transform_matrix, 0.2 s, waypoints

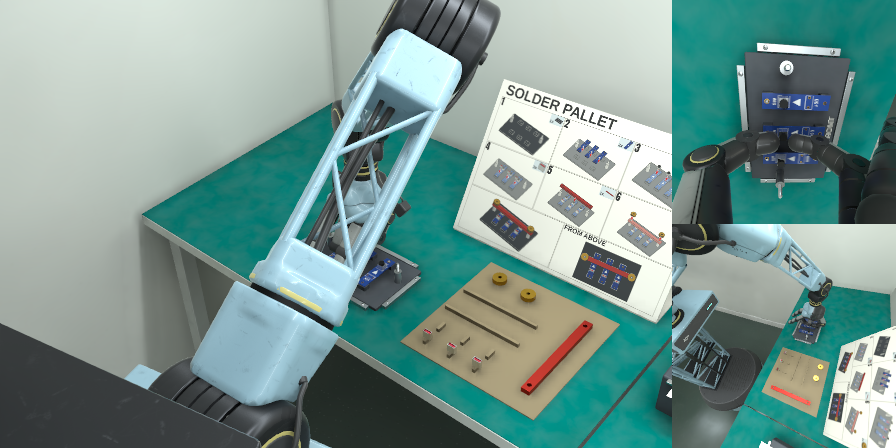R 719 219 30, -5 2 -100, -97 22 5, 10, tips 0 -18 158, 30 125 157, 0 15 160, -30 124 157. Camera -319 -404 1022, 67 43 -61, 50 -86 -6
matrix: -0.221 -0.974 -0.046 0.719 -0.975 0.221 0.018 0.219 -0.007 0.048 -0.999 0.030; gripper: 0.010; thumb: 0.000 -0.018 0.158; index: 0.030 0.125 0.157; middle: 0.000 0.015 0.160; ring: -0.030 0.124 0.157

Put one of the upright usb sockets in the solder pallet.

matrix: -0.255 -0.966 -0.045 0.715 -0.967 0.254 0.019 0.214 -0.007 0.049 -0.999 0.047; gripper: 0.012; middle: 0.000 0.016 0.160
